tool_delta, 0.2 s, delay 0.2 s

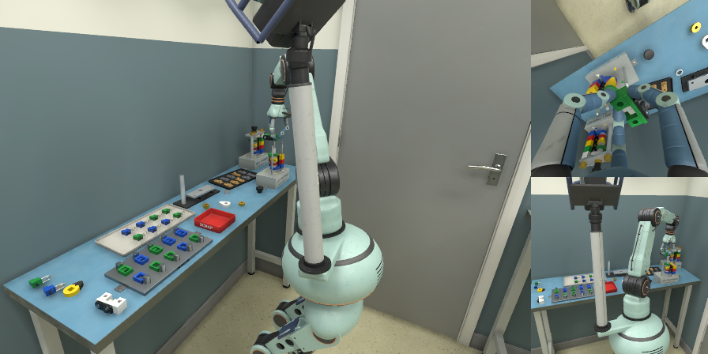R 61 340 1419, 0 100 -1, -100 0 -6, 23, tips 0 -15 145, 20 10 146, -19 9 147. Base. Camera 597, 1 36 93, 100 -3 0

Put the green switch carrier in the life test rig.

R415458485500499501485t500512494i479493489m522487487 B500500500
